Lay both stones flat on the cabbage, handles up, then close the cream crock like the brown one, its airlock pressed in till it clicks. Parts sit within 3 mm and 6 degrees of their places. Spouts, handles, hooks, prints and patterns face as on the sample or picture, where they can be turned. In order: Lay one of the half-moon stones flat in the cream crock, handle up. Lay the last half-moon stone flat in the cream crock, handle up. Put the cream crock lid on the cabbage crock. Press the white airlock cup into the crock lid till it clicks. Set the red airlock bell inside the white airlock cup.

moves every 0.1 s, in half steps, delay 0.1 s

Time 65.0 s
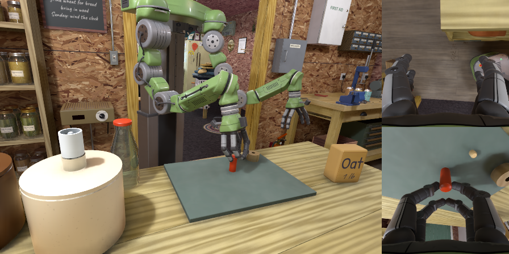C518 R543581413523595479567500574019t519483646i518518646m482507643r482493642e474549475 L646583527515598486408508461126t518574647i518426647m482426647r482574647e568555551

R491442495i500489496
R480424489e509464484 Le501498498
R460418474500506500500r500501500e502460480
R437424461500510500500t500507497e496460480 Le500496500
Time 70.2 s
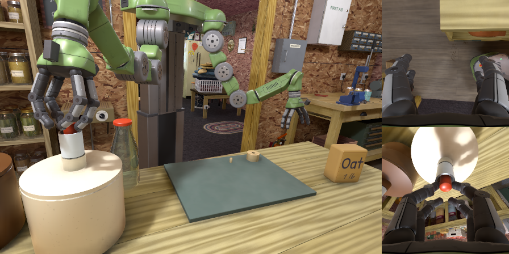C518 R440533341496595468599500487020t519483647i518519647m482513646r482487646e450511428 L646583527515598486408509461126t518574647i518426647m482426647r482574647e568555551

Rr500498500
Rt500504499i500495499m500499500r500501500
Rt500506498i500492497m500495498r500504498
Rt500503499i500496499m500498499r500502499
Rt500499500i500501500m500501500r500499500
Rt500498500m500504501r500496501
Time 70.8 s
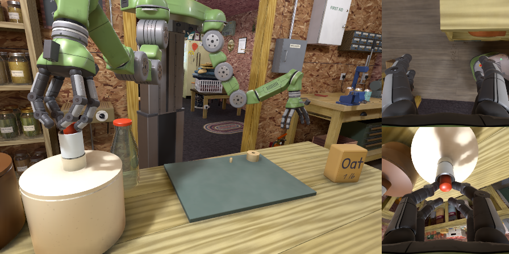C518 R440533341496595468599500487020t519483647i518519647m482512645r482488645e450511428 L646583527515598486408509461126t518574647i518426647m482426647r482574647e568555551

Rt500498500i500502500m500505501r500496501
Rt500497500i500502500m500504501r500496501
Rt500497500i500503500m500504500r500496500
Rt500496500i500503500m500506501r500494501
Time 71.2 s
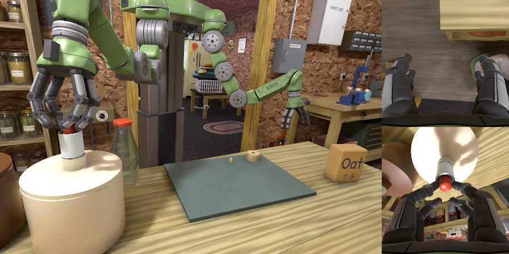C518 R440533341496595468599500487025t519480647i518521647m482516646r482484646e450511428 L646583527515598486408509461126t518574647i518426647m482426647r482574647e568555551

Rr500494501
Rm500504501
hold
R499492504m500502500
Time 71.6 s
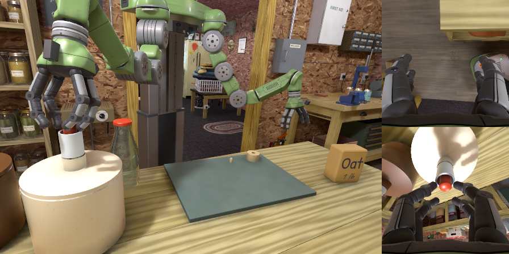C518 R440533341496595468599500487031t519477647i518524647m482522647r482478647e450511428 L646583527515598486408509461126t518574647i518426647m482426647r482574647e568555551

R499480504r500499500
R500464506
R501448515
R503444535
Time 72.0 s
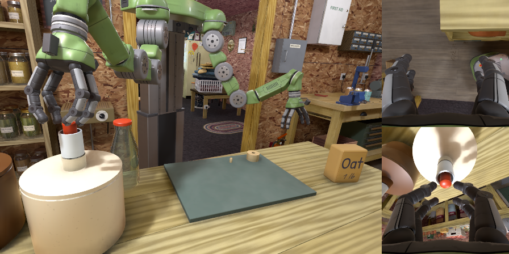C518 R440530341496595468599500487031t519476647i518524647m482523647r482477647e450508428 L646583527515598486408509461126t518574647i518426647m482426647r482574647e568555551

R507452563
R509466583
R510474587
R509482575
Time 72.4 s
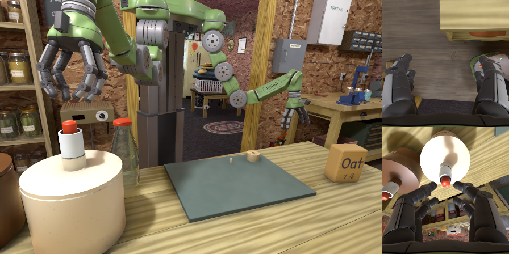C518 R441520352496594467599500487031t519476647i518524647m482524647r482477647e451506435 L646583527515598486408509461126t518574647i518426647m482426647r482574647e568555551

R506490552
R503496528
hold
R499500502
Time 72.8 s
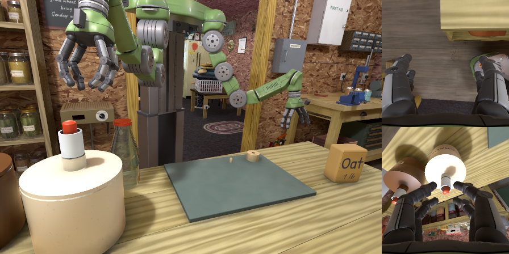C518 R443518363496594467599500487031t519476647i518524647m482524647r482477647e452506444 L646583528515598486408509461126t518574647i518426647m482426647r482574647e568555551

hold
hold
hold
hold
